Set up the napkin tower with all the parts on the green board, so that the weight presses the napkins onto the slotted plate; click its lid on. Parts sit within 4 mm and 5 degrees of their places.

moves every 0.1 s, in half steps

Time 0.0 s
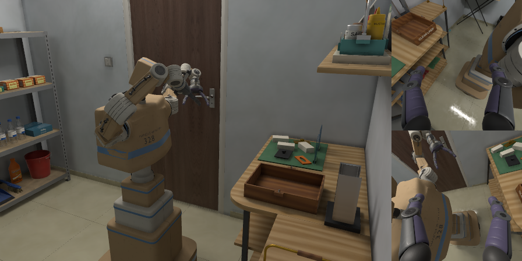C519 R490582608517554582582538457126t500426646i500574647e432574523 L501616707503560420401492491126t500575646i500426647e455610773

R496498498 L496498498
hold
L498496500
L498496500
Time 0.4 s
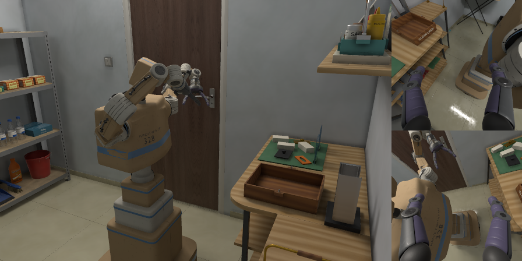C519 R490582608517554582582539457126t500426646i500574647e432574522 L501616707503560420401492491126t500575646i500426647e455610773

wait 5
Rt500501500i500499500
R496496500t500512500i500488500
R496494500
Rt500511499i500489499
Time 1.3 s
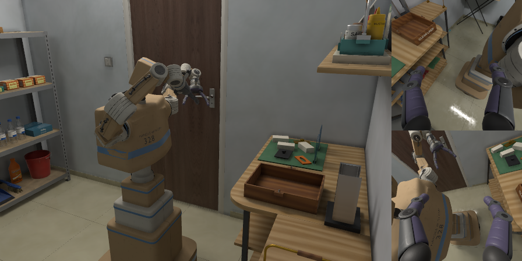C519 R490582608517554582582539457109t500437646i500562647e432574523 L501616707503560420401492491126t500575646i500426647e455609773

Rt500507499i500490499
Rt500506500i500489500
Rt500505500i500488500
Rt500506500i500488498
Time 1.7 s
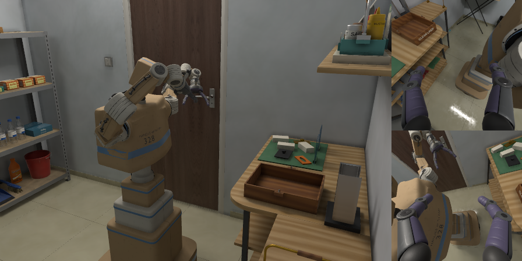C519 R490582608517554582582539457089t500444646i500550647e432574523 L501616707503560420401492491126t500575646i500426647e455609773

Rt500507500i500488494
R496496498t500508500i500487489
R494496498t500508500i500487486
R494496498t500508497i500489490
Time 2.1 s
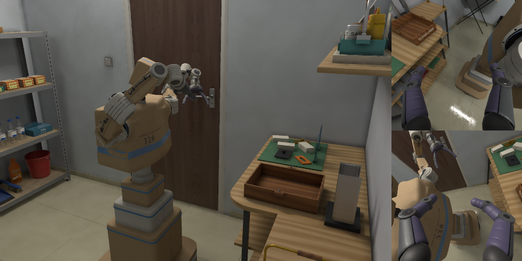C519 R489582608517554582582539457062t500454646i500532634e432574523 L501616707503560420401492491126t500575646i500426647e455609773

Rt500508493i500490494
Rt500508490i500491498
Rt500512487i500494499
Rt500511491i500495500
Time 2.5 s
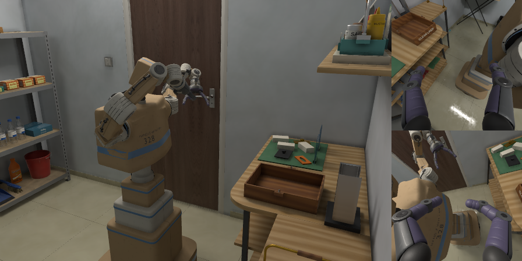C519 R489581608517554582582539457040t500467633i500523631e432574523 L501616707503560420401492491126t500575646i500426647e455609773

Rt500508494i500496500 B501500502
Rt500506498 B503500507
Rt500505499 B505500514
Rt500506500 B508501521
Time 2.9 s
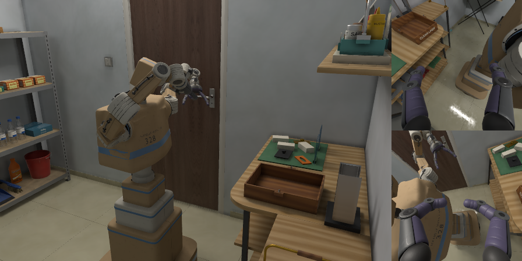C519 R492581609515554583583539460028t500475630i500520631e435574522 L500616708505560420401492488126t500575646i500426647e453609773

Rt500504500i500498499 B511501528
Rt500506498i500492496 B514501536
Rt500500499i500497499 B516501544
Rt500503498i500493497 B519502549
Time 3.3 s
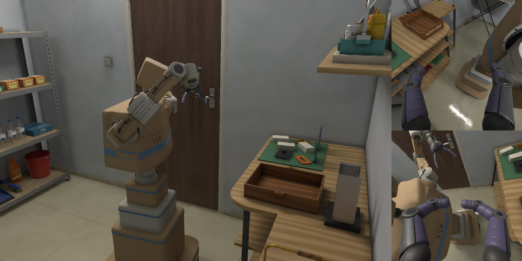C519 R501582615505554584587539469019t500479629i500515628e453574522 L498616714514560421403492477126t500575646i500426647e445609774

Rt500500501i500504502 B521502555
B524503562
B525503566
Rt500500501 B527503571
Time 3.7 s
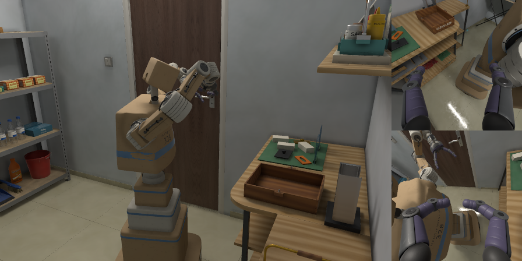C519 R514582627490554583591539486022t500480629i500519630e483574527 L493616724529560425409492459126t500575646i500426647e430609773

B528503574
B529504577
B530504580
B532504584
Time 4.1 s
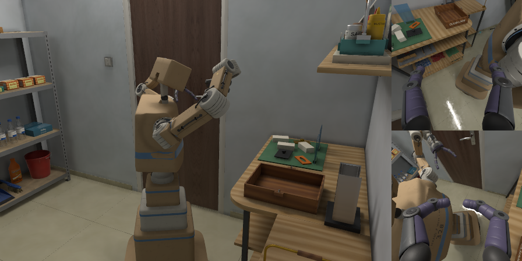C519 R527581645471554579592539508022t500480630i500519630e519574539 L484616734545560434421492439126t500575646i500426647e412610767

B533504587
B532504585
B532504585
B533504585
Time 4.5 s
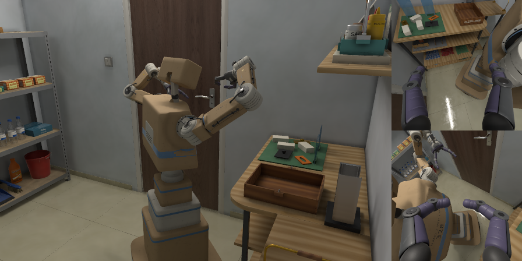C519 R536581667452554569587539530022t500480630i500519630e555574563 L472616743561560447439492421126t500575646i500426647e394610756

B532504583
B531504583
B530504581
B529503576
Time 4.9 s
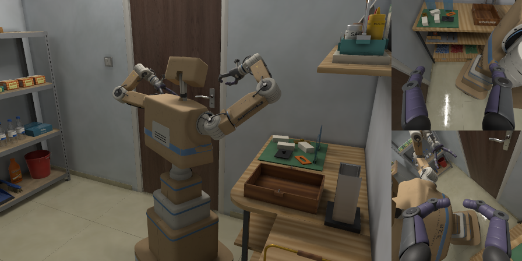C519 R539582690437554555577539550022t500480630i500519630e583574594 L459616748571560463460492409126t500575646i500426647e380610742

B528503572
B526503568
B524503564
B522502557
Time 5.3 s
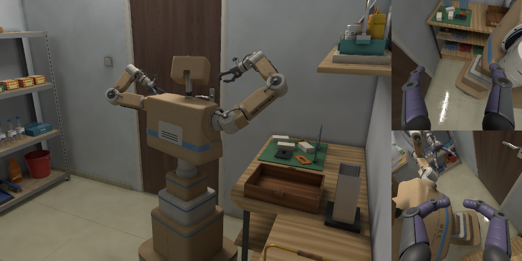C519 R538582708427554541566539565022t500480630i500519630e600574624 L448616750577560478478492403126t500575646i500426647e371610728

B520502552
B517502545
B515502538
B512501531
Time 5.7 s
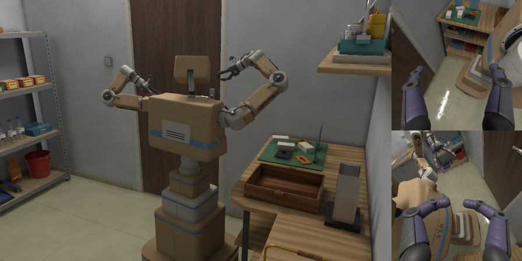C519 R535581720422554532557539573022t500480630i500519630e608574646 L440616750580559488491492401126t500575646i500426647e367610717

B509500525
B506500517
B504500509
hold
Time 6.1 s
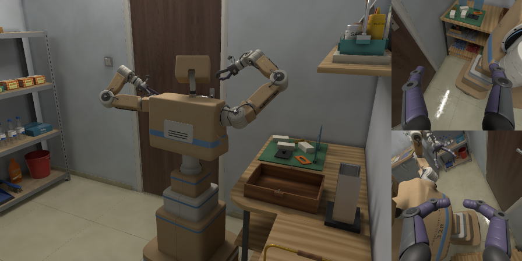C519 R534581724421554528554539575022t500480630i500519630e610574655 L438616749580560492495492400126t500575646i500426647e365610713

hold
hold
E499500
E488500
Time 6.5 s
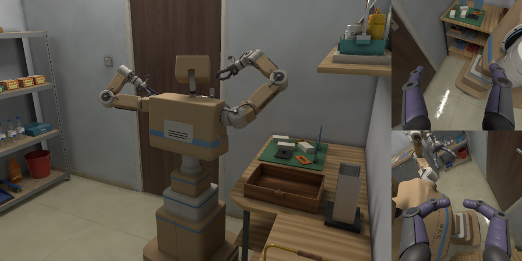C519 R534581724421554529554539575022t500480630i500519630e610574655 L438616749580560492495492400126t500575646i500426647e365610713

E465500
E435500
E403500
E376500
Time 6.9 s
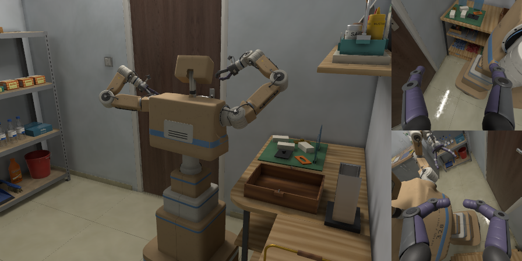C519 R534582724421554529554539575022t500480630i500519630e610574655 L438616749580560492495492400126t500575646i500426647e365609713

E356500
E343500
E339500
E344500
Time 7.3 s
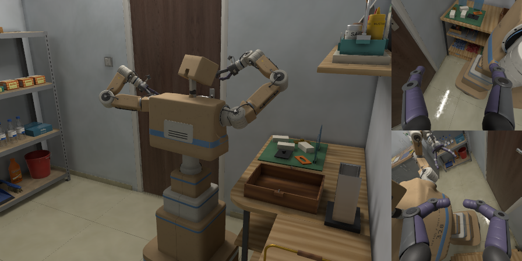C519 R534581724421554529554539575022t500480630i500519630e610574655 L438616749580560492495492400126t500575646i500426647e365609713

E360500
E384500
E414500
E448500
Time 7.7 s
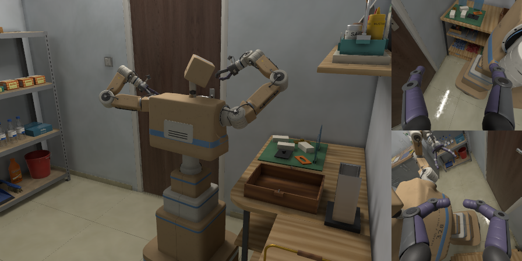C519 R534581724421554529554539575022t500480630i500519630e610574655 L438616749580560492495492400126t500575646i500426647e365609713

hold
hold
hold
hold
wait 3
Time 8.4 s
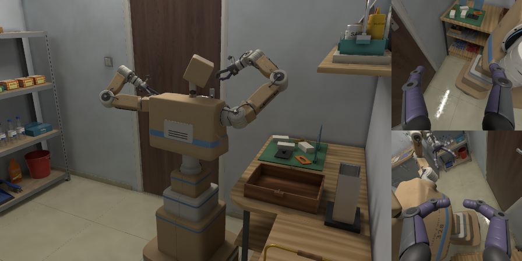C519 R534582724421554529554539575022t500480630i500519630e610574655 L438616749580560492495492400126t500575646i500426647e365609713

R504498498500502502500
R512498499496504506500
R522496501493508510500
R536498504489514519500
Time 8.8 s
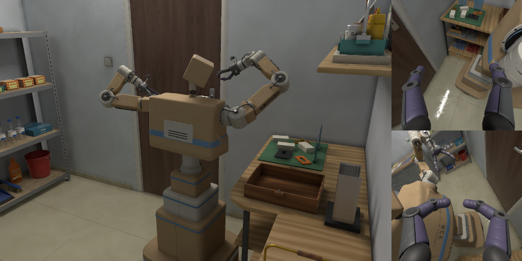C519 R537581725419551530555544571022t500480630i500519630e612576655 L438616749580560492495492400126t500575646i500426647e365609713

R550500505483520525500
R566504507477524529500
R581508510474528535500
R595516509470534542500e541576472
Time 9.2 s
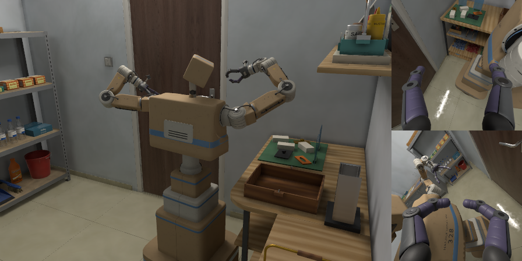C519 R552583727415537539553568550022t500480630i500519630e620586650 L438616749580559492495492400126t500575646i500426647e365610713

R608526507464538544500e540582462
R622540502458542548500e535584446
R632554493454548550500e529586432
R643570483451552553500
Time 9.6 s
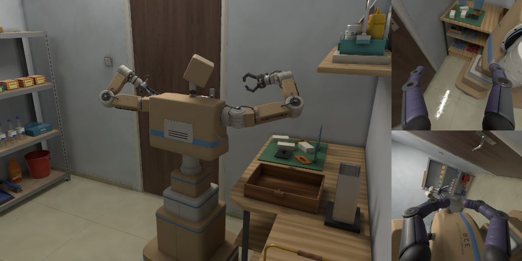C519 R579592728421522557533594509022t500480630i500519630e628605639 L438616749580559491495492400126t500575646i500426647e365609713

R645582471449554553500
R644592457445556553500e497554398
R643602441441562553500e485544393
R634604425438564549500e475520393
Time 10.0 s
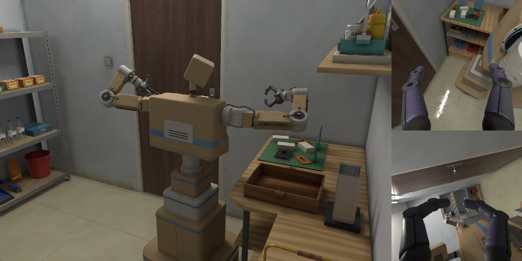C519 R611613718442523579488593465022t500480630i500519630e627617617 L438616749580560492495492400126t500575646i500426647e365609713

R622602410438564545500e465496398
R611594396438566543500
R597584389438566537500e454452414
R582570386439564531500e453434432
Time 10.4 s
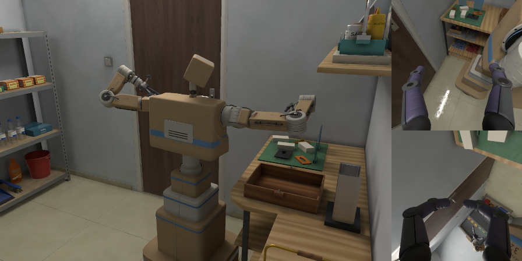C519 R635633696473547584441561447022t500480630i500519630e618612595 L438616749580560492495492400126t500575646i500426647e365609713

R566556389441562525500e454420452
R553536397443560519500e457410472
R543522406445558515500e458400492
R534510420448552509500e463400512
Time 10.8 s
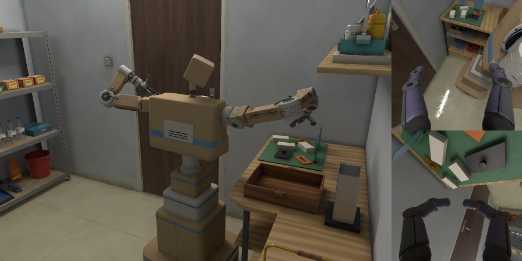C519 R647641675497575566414531461022t500480630i500519630e608593588 L438616749580560492495492400126t500575646i500426647e365610713

R525502439454544504500e469406528
R518496453458540500500e474412539
R512494465462534496500e478422549
R509492476466530496500e481432555
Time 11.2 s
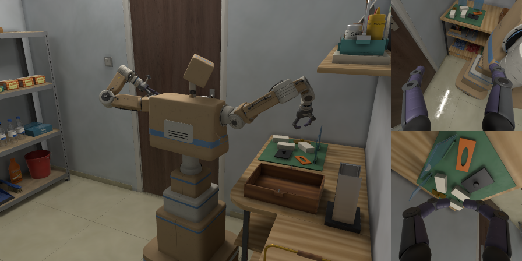C519 R651641665513591539405523478022t500480630i500519630e603575596 L438616749580560492495492400126t500575646i500426647e365609713

R505492488472524495500e487448553
R504494494476518493500e489458551
R502496496482512495500
R500496498486510497500
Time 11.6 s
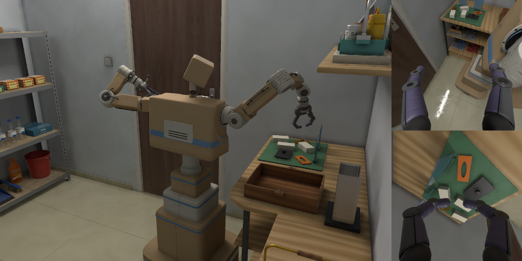C519 R652641663520596522404523487022t500480630i500519630e600566606 L438616749580560492495492400126t500575646i500426647e366610713

R500496500492506496500
R500498498496504498500
R498498498
R498496498500500500500
hold
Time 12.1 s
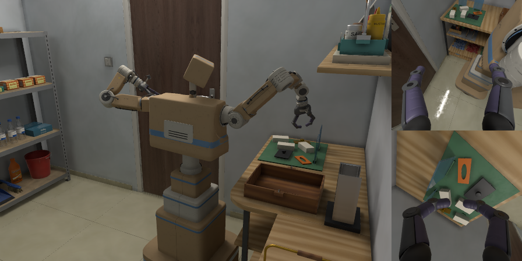C519 R652641663522596518404524489022t500480630i500519630e600564609 L438616749580560492495492400126t500575646i500426647e366610713

hold
R500498498
hold
R498498500
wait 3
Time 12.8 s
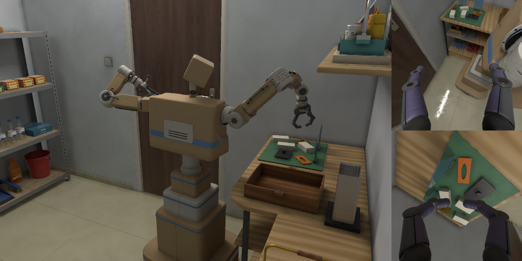C519 R652641664521596518404524489022t500480630i500519630e600564610 L438616749580560492495492400126t500575646i500426647e366610713

R500510498
R500526496e519522489
R498552494e529536483
R498576492
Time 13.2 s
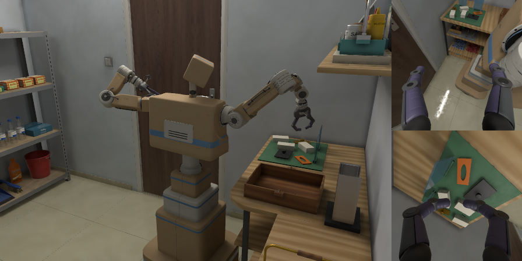C519 R652647663521596518404524488022t500480630i500519630e603568608 L438616749580560492495492400126t500575646i500426647e366610713

R497594490
R496600490
R496600490500502500500
R496586492
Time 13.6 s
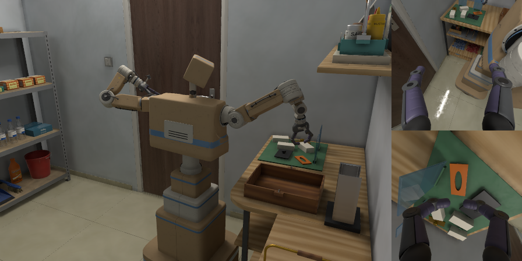C519 R652668662521596517403523489022t500480630i500519630e611578606 L438616749580560492495492400126t500575646i500426647e366610713

R496562494
R496538494
R498516496
hold
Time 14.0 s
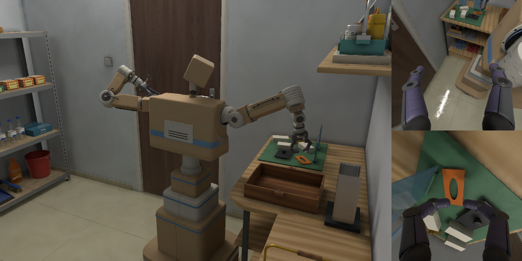C519 R651678661521596518403523489022t500480630i500519630e615584606 L438616749580560492495492400126t500575646i500426647e366610713

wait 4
R498496500
hold
hold
hold
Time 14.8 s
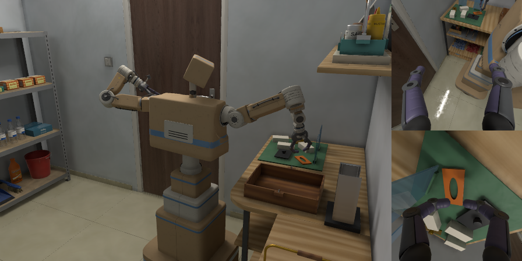C519 R651678661521596517403524489022t500480630i500519630e615584606 L438616749580560492495492400126t500575646i500426647e366610713

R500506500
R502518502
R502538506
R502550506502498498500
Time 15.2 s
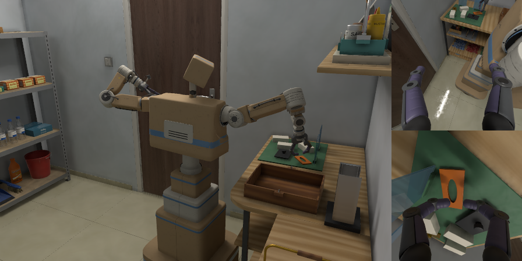C519 R652684662521596517403524489022t500480630i500519630e617586607 L438616749580560492495492400126t500575646i500426647e366610713

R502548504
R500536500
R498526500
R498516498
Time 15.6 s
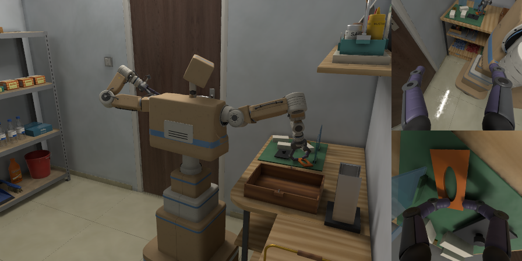C519 R652691663522596518404524489020t500480630i500517627e620592608 L438616749580560492495492400126t500575646i500426647e366610713

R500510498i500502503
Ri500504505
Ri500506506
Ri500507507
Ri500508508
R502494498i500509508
